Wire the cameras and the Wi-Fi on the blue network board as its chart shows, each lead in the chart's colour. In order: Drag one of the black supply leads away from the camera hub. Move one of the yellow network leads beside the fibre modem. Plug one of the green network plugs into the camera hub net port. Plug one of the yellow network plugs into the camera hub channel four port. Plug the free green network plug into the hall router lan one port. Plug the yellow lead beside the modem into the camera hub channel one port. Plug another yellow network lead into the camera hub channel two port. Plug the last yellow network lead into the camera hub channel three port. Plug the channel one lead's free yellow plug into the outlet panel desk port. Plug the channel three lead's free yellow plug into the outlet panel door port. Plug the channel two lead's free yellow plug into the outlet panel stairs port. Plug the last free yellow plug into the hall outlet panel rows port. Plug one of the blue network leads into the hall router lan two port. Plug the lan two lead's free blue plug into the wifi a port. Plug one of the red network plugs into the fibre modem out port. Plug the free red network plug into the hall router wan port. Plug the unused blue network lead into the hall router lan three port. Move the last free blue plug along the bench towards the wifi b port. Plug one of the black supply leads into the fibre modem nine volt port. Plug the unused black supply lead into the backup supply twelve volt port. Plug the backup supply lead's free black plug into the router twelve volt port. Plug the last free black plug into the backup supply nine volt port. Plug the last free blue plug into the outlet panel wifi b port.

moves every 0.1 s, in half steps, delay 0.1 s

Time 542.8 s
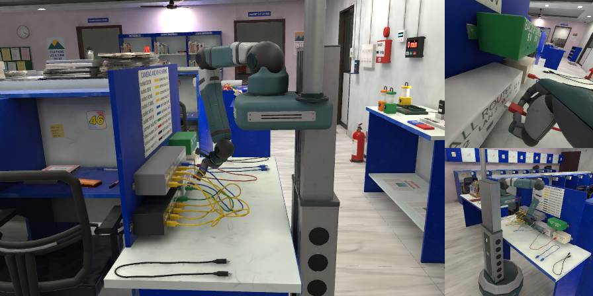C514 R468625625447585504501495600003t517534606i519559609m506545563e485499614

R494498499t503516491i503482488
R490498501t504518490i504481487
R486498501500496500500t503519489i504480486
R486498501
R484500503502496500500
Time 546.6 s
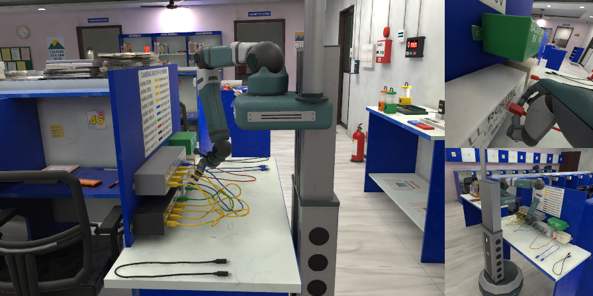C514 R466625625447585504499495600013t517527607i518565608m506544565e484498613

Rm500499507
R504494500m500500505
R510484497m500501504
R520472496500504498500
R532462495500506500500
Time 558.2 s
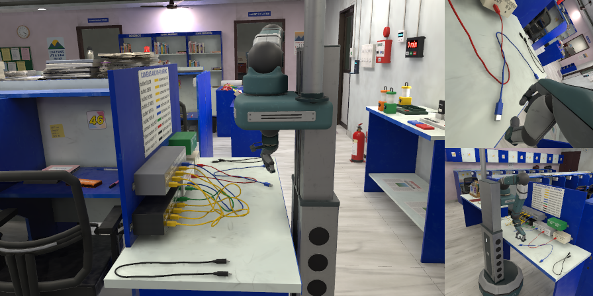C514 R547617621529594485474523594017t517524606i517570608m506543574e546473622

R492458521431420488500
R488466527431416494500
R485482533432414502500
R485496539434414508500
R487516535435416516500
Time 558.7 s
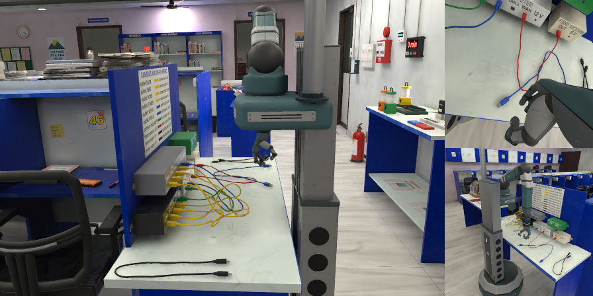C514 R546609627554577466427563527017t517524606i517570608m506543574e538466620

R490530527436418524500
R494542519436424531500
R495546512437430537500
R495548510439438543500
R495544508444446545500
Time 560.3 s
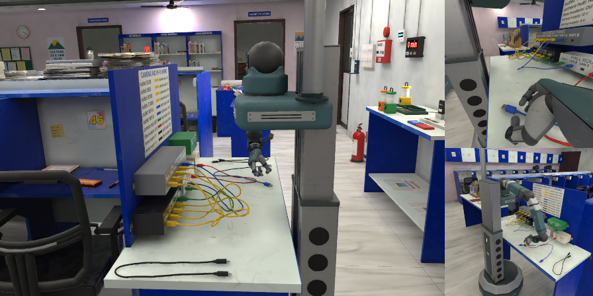C514 R543626627549574455433500426013t517527605i518566606m506543573e533513627

R503528462t500499501i500500501m500500501
R503536484t500502500i500497500m500500498
R502534496t500497501i500502501m500500501
R500528498i500502501m500500501
R500516500
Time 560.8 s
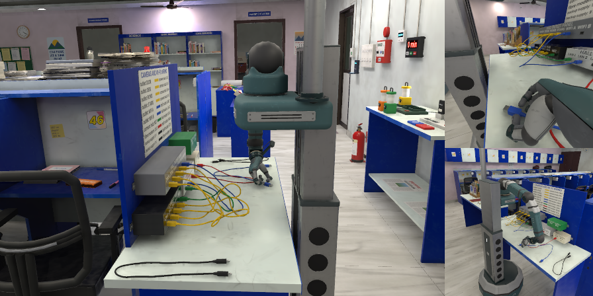C514 R543633622549574455432500426012t517528606i518565607m506543573e534517626

hold
R500500500500500500500
Rm500500501
hold
hold
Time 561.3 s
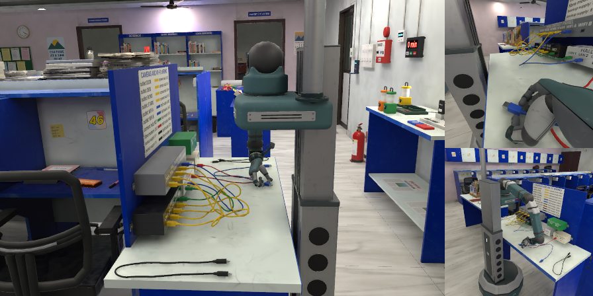C514 R543634622549574455432500426014t517526606i518567608m506543574e534520626

Rt500505500i500495500
hold
Ri500495500
Ri500495500
Rt500501500i500495500
Rt500498500i500497500
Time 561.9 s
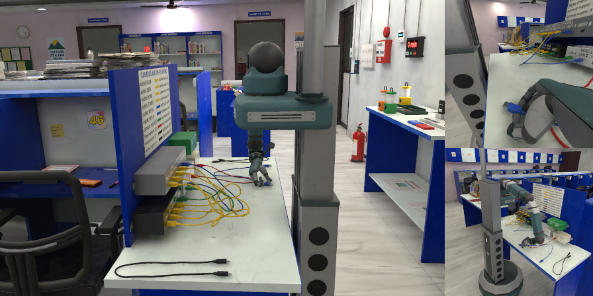C514 R543634621549574455432500426006t517531606i518561608m506543574e534520626

Rt501503499i501495498m500500499
Rt501511495i502489494m500500497
Rt502515493i503486492m500500497
Rt501515493i503486492m500500497
Ri503485491m500500497
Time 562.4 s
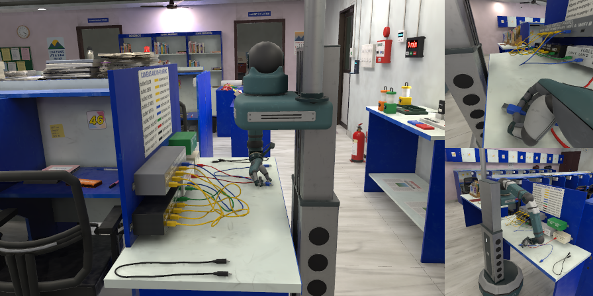C514 R543634621549574455432500426003t518533606i518558608m506543571e534520626

Rt501516492m500500497
R500496500i503484490m500500497
R500486500m500500497
R500470500t502516491m500500497
R500454500i502483489m500500497
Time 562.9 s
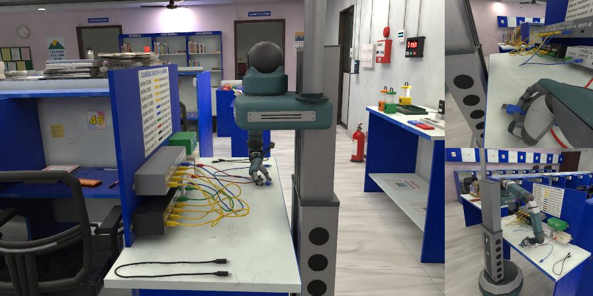C514 R543632621549574455432500426003t518533606i520558609m507543567e534516626

R500452500
R500462500
R500476498m500501499
hold
hold
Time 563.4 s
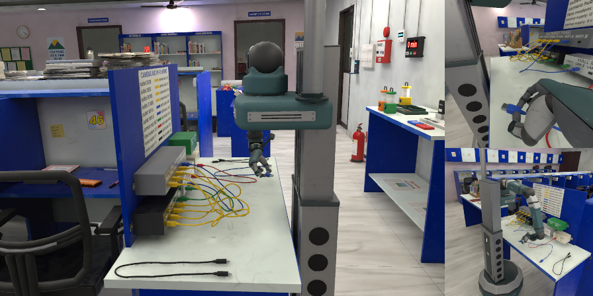C514 R543623621549575455432500426003t518533606i519559609m507544564e534507628

hold
R500486502507508489500
R500470502516518479500
R500446500529534461500
R498428498540548450500
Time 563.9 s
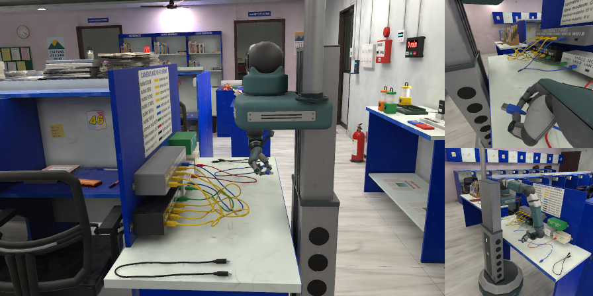C514 R543619622553572456427513433003t518533606i519559609m507544563e534497628

R496416500548562446500
R492418499552570449500
R478438496552572455500
R459466491553572463500
R437494487554568473500
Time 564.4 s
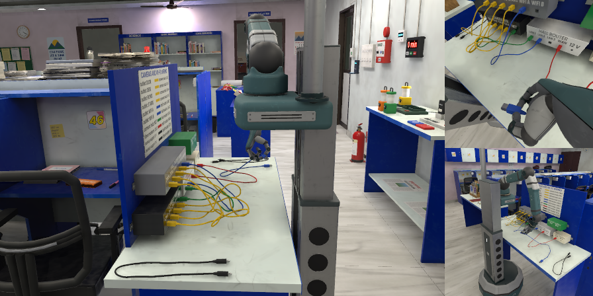C514 R539601621558567453423564497003t518533606i519559609m507544563e531464619

R423514486555566483500
R418524485554566493500
R418526485552566504500
R416528483552566516500
R412528481550564526500
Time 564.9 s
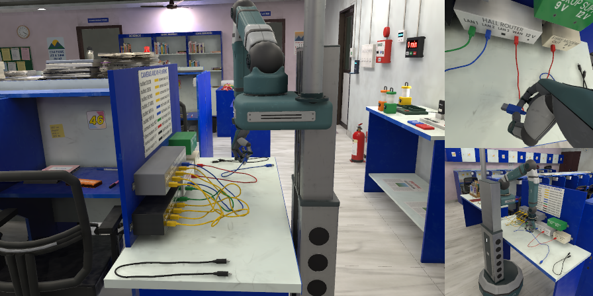C514 R520605618540581458446558560003t518533606i519558609m507544563e519458615

R410530480547562536500
R408530480542560547500
R408532480537558555500
R410536482531554564500
R420546483526548570500
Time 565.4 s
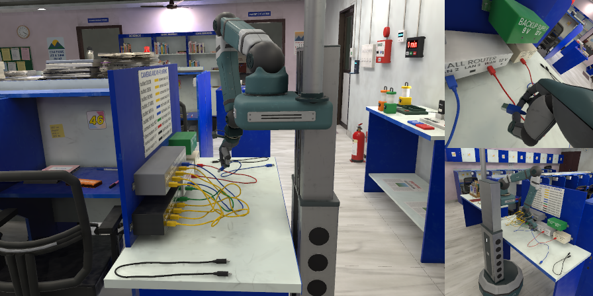C514 R496612615492598483480515597003t518533606i519558609m507544563e501471616

R435554485520544573500
R447554488513532561500
R455548494508518545500
R466532499504506526500
R474516500501500510500
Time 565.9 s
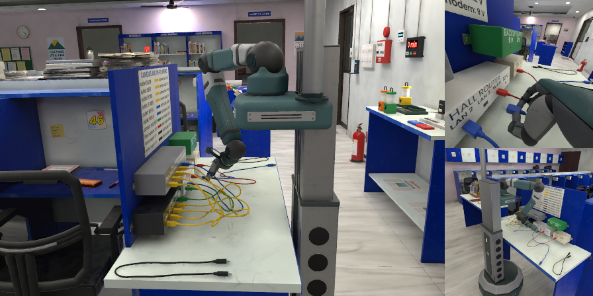C514 R477624613439579509511497599003t518533606i519558608m507544563e486508614

R486506501
hold
R500500500500500500500
hold
R500500500
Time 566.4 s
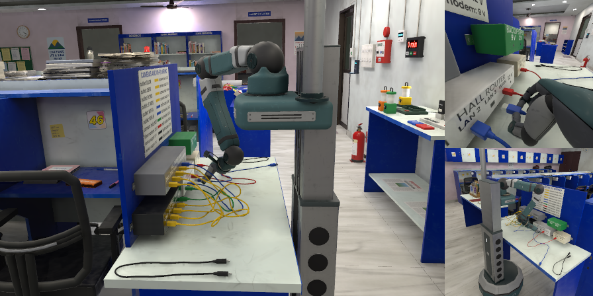C514 R474625613437577508510498599003t518533607i519558609m507544563e485508613

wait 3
R492500501500498500500t501517491m500501499
R484500501498496498500
R480500502498494498500
R480500502
R482500502500496500500
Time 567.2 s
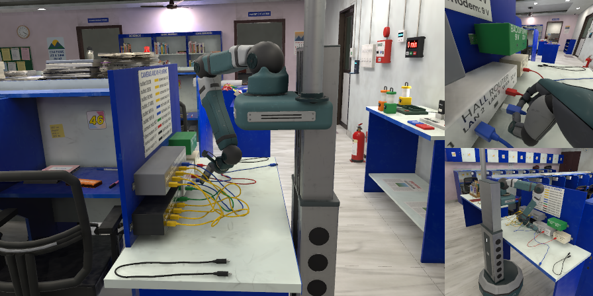C514 R471625613437578506507498600004t518533607i519558609m506545563e483506612

R484500501500496500500
R486500499500496500500
R488500499
R492498499500498500500
R494498497
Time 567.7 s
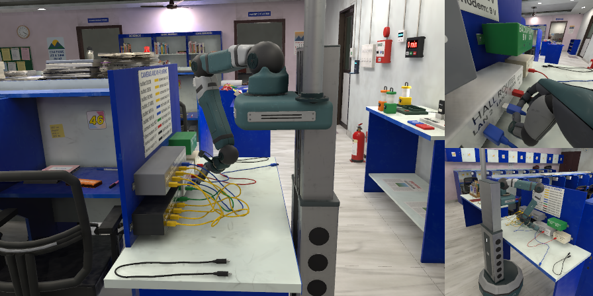C514 R468625613437578504504499600004t518533607i519558609m506545563e481505611

R496500496500498500500
hold
hold
Rt501518489i504481487
R496500500t501519488i504480486
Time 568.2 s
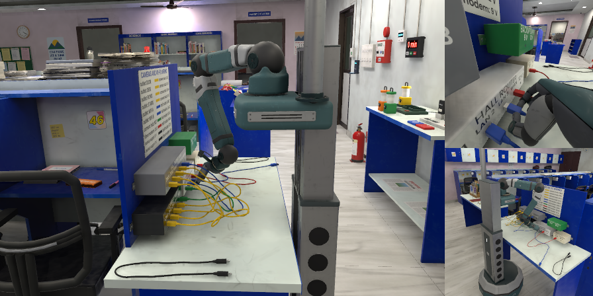C514 R468625613437578504504498600004t518533607i518558609m506545563e481505610

R494498501t501520488
R492498501500498500500
R490498501
R488498501500498500500
R484500501500496500500
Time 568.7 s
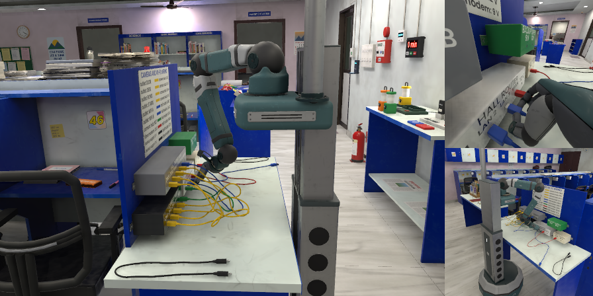C514 R467624613437578503503499600004t517533607i518559609m506545563e480505610

R482500502
R480500504500496500500
R482500504
R484500503
R486502503
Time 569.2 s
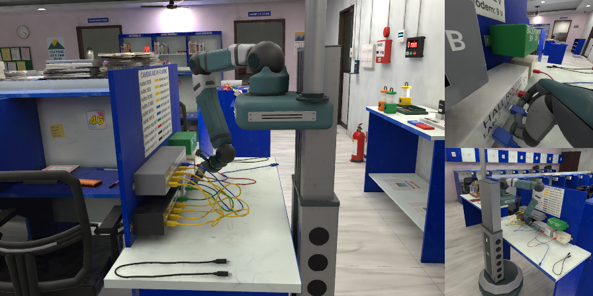C514 R464624613437578501501499600004t515534606i518559609m506545563e479503609

hold
R494502501502498500500
hold
hold
R498502500
R502502500500500500500
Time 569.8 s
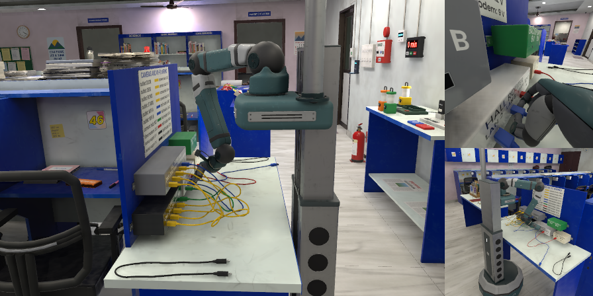C514 R463624613437578502501498600004t515534606i518559609m506545563e478504609

R504502500
R508502497500502500500
hold
R506502498
hold
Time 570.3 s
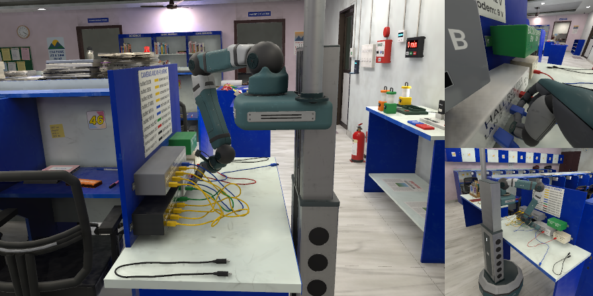C514 R464624613437577502501498600004t516534607i518559609m506545563e479504609

hold
hold
R500500500500500500500
hold
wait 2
R500500500
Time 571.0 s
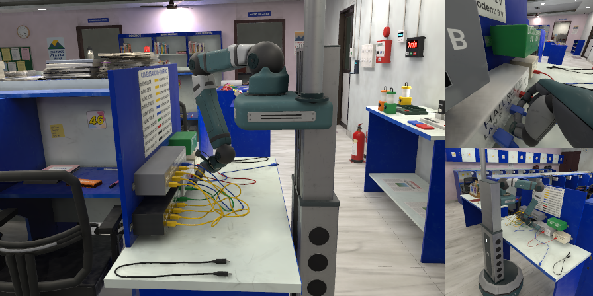C514 R464624613437577502501498600004t516533607i518559609m506545563e479504609

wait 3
Rt502515492i503485491
Rt501504498i501495498
Rt500499500i500501500
Rt500496500i500504500
Rt500494500i499507499m500500501
Rt501493501i499508499m500499505
Rt501493501m500499506
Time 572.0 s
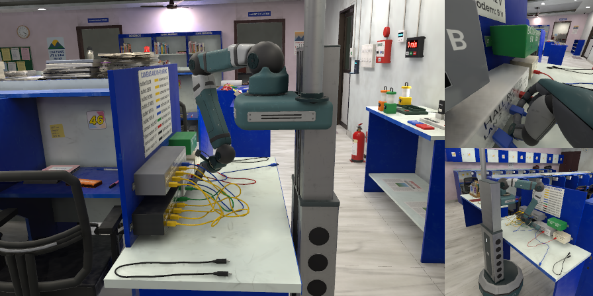C514 R464624613437577502501498600007t516531606i518562607m506545564e479504609

Rt502493501i499507500m500500506
R502500500t502492501m500500506
R508494499m500499505
R518484498498504498500t502491501i498505501m500499504
R534470495498508498500t502491501i498505502
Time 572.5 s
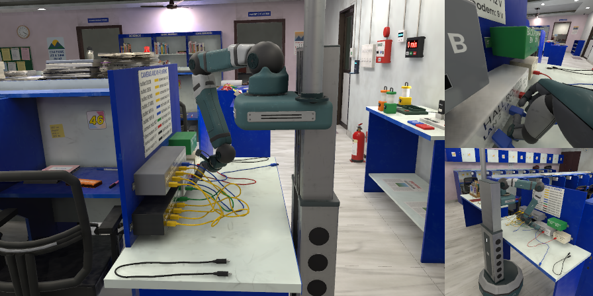C514 R465623613437578503502498600011t517529605i517567607m506543573e479503610

R544462494500510500500
R550462496500512500500t500501499i500497500
R550468496500512500500t500506499
R540476497500510500500t499506499
R526484498500506500500i500498500
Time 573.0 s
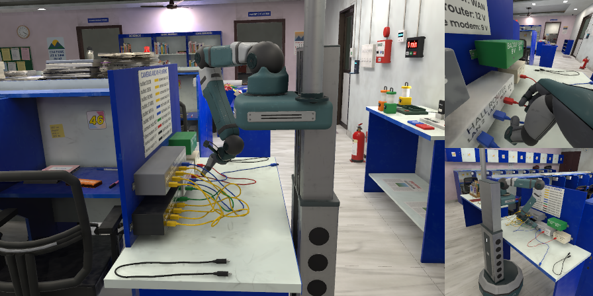C514 R477614612438578508511499599013t518527605i517566608m506543574e486498614

R512492499500504500500
Rt500501500i500499500
Rt500500501
hold
R504500502t499495501i499505500
R515500513502502496500
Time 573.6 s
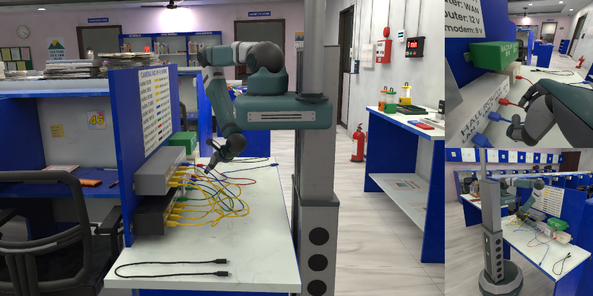C514 R478613612438578509513499599011t517528606i517565608m506543574e487497615

R529500530503504490500
R551500556506506479500
R573500576508508471500
R588500589507508467500
R594498596505506463500
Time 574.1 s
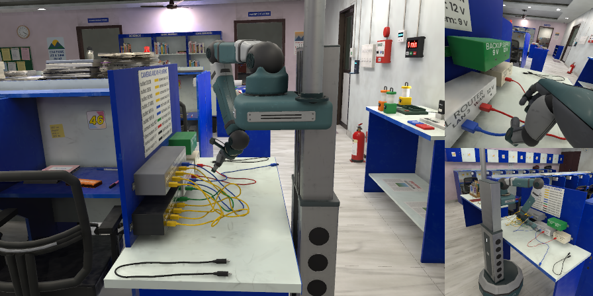C514 R491613625452586516517492598018t517524606i517570608m506543574e504490622

R599498598503504464500
R601496598501500464500
R601498598499498464500
R599496598497494464500
R599498598495492464500
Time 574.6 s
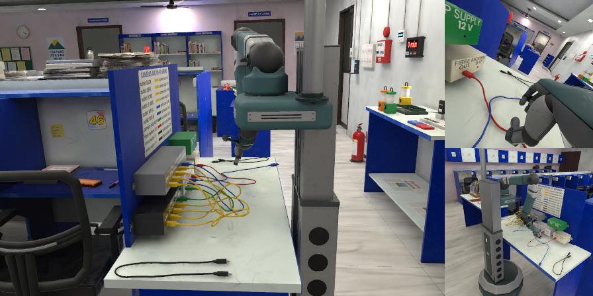C514 R513614647478596518515485598018t516524606i517570608m506543574e522481625

R601496598493490464500
R601498598493488466500
R599498598493484466500
R598500596491482467500
R594502592489482469500
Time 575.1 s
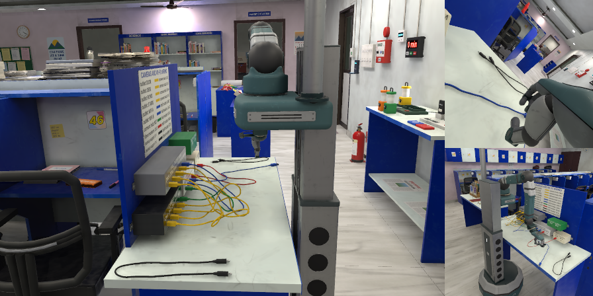C514 R542614675509599511498489599018t516524606i517570608m506543574e541478624

R583516581489480471500
R566528565492480475500
R542534541494482480500
R524530522497488488500
R511518507499494494500
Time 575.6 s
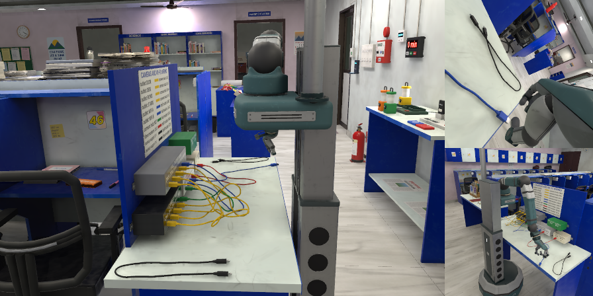C514 R559619692529596506480500598018t516524606i517570608m506543574e547488626

hold
hold
hold
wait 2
R498502500t500501500i500498500
R498512500t500502499i500498499
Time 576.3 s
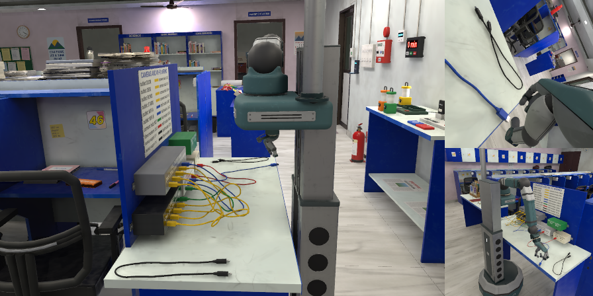C514 R560621692530595506479500598018t516524606i517570608m506543574e547489626

R498524502t501506499i501494498m500500498
R500536502t500502499i500498499m499500500
R498542500t501504499i501495499m500500498
R498542500t500499500i500499500m500500501
R500536500t500498501i499502501
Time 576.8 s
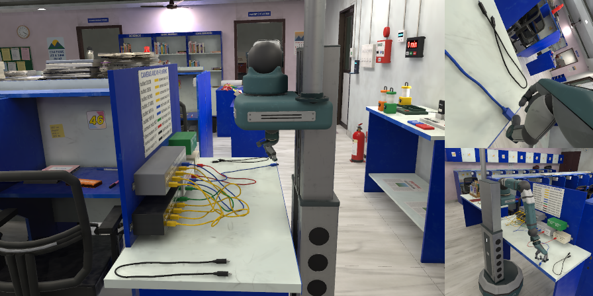C514 R560629693530595506479500598010t517529605i518565606m506543573e547498627

R500530500i499503501
R500522498
R498512500
hold
R500500500
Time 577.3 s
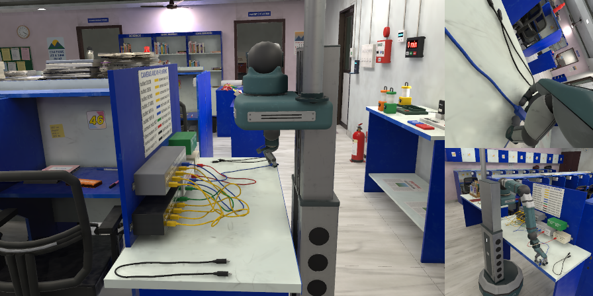C514 R559634693530595506479500598014t517526606i517567607m506543574e547503627

hold
Rt501505500i501496500
hold
Ri500496500
Rt500502500i500496500
Ri500496500
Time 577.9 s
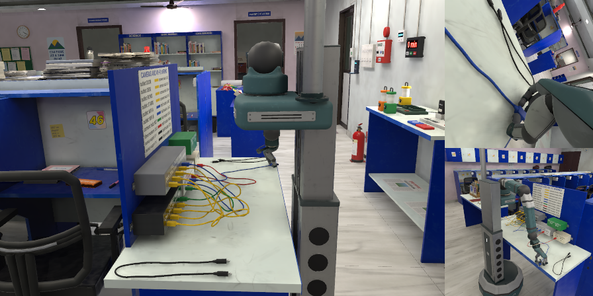C514 R560634693530595506479500598007t518531606i518563607m506543574e547503627

Rt500502500i501496500
Rt500503500i501496501
Rt500501500i500500501
Rt501504497i501495497m500500499
Rt501511494i502489493m500500497
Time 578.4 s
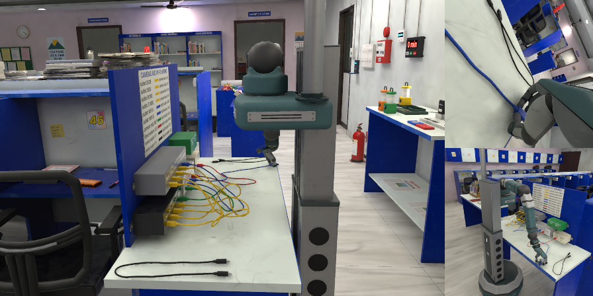C514 R560634693530595506479500598004t518533606i519560608m506543574e547502627

Rt502515491i503485490
Ri502486491m500500497
R500498500t501516492i503484491m500500497
R500490500m500500497
R500480500m500500497
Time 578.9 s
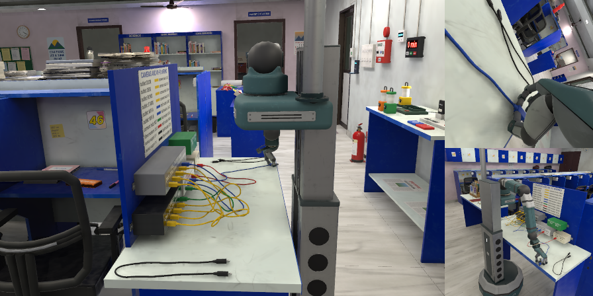C514 R560634692530595506479500598003t518534606i519560608m506543569e547502627

R500462500t502512494i502487492m500500497
R500452500t501507496i502491495m500500497
R500454500t501506497i501492496m500500497
R500468500m500500497
R500484500m500501498
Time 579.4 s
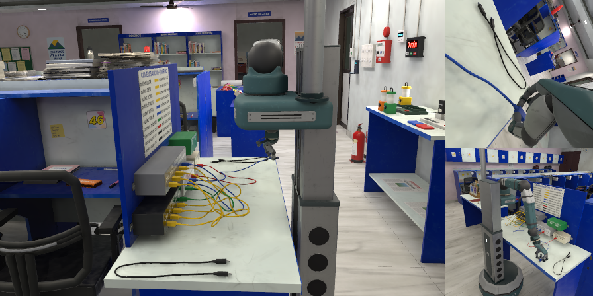C514 R559624693530595507479500598003t518534606i519559608m506544564e547492626

hold
hold
hold
R497490484498502502500
R493478464498504504500
R485462437499510508500
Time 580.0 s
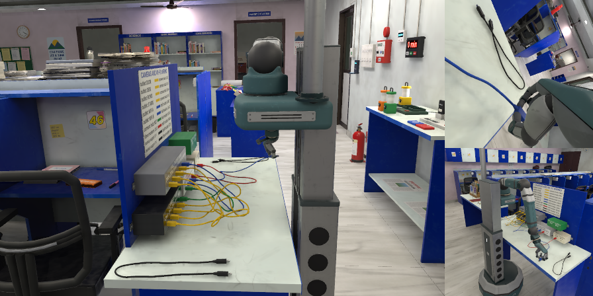C514 R559622691529595506480501598003t518534606i519559608m506544563e547488626

R479454413499514512500
R475456394497516514500t501508496i501491494
R474466382495518514500t501510495i501489493
R472478378495518516500t502512494i502488492
R469492376495520516500t502513493i503486491
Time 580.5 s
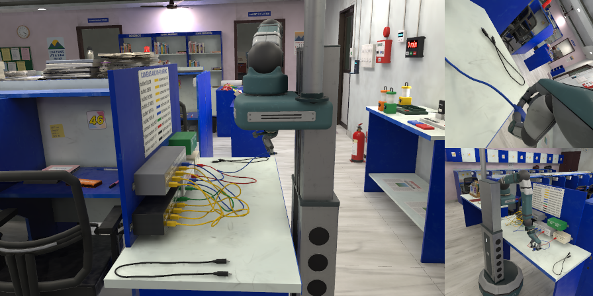C514 R553612666519598501492500600003t518533606i518559608m506544563e546472622

R469508376495520516500t502515492i503485490
R471520376495518514500t502516492i502484490
R472534380495518514500
R472548388495518514500
R478560406497514512500t501514492i503486491m500501499
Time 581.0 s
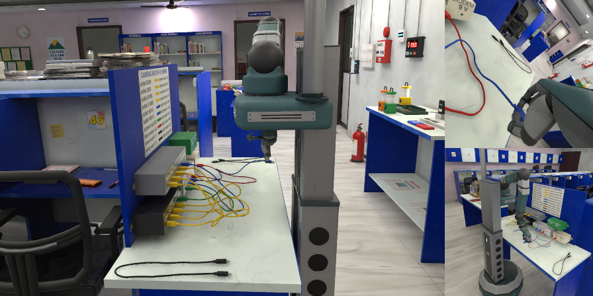C514 R544616634505600496509503600003t519533606i518559608m506544563e546478624

R482566427497510508500t500510495i502490494
R488562457499506506500t499507497i501493496
R494552480
R499534494
R500520498500500500500
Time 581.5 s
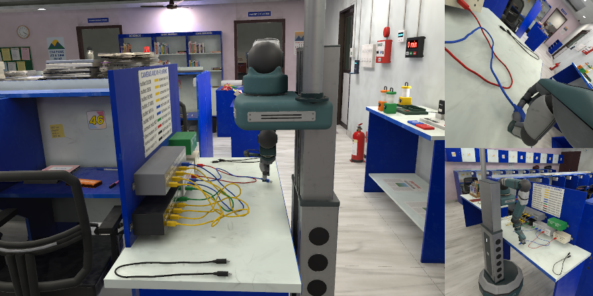C514 R541630621499600495516505599004t519533607i518559608m506545562e546494626

hold
R500502500
hold
hold
Rt500503499i501496498
Rt501500500i500499500
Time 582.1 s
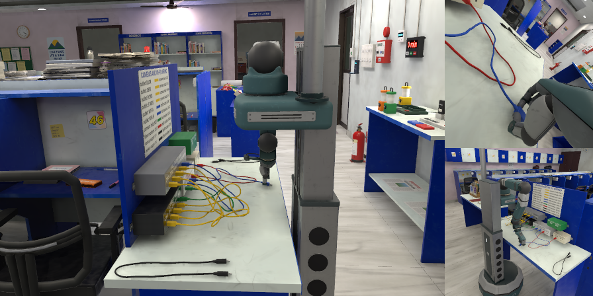C514 R541633621499600495516505599004t518533606i518559608m506545562e546496627

Rt500498500i500502500
Rt500495501i500505500
Rt499491500i499511499m500499503
Rt499492500m500498507
Rt499496500i499505500m500498508
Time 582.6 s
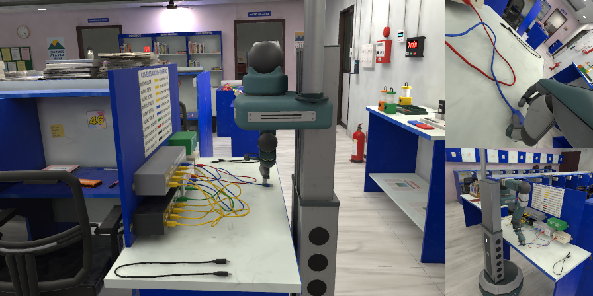C514 R541633621499600495516505599015t518526607i518567608m506545564e546496627

Rt499500499m500499507
Rm500500505
R500498500
R500492500m500500502
R500482500
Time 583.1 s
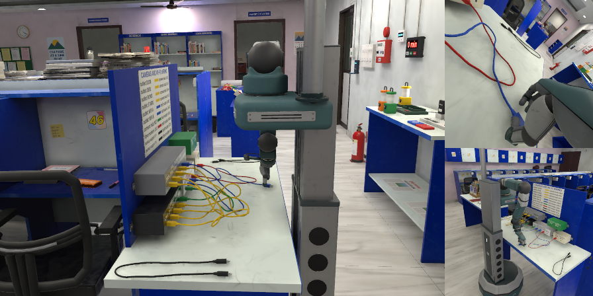C514 R541632621499600495516505599017t517524606i517570608m506543573e546496627

R506472499500502500500
R518460500500506500500
R526460500500510500500
R528470502500510500500
R520484500
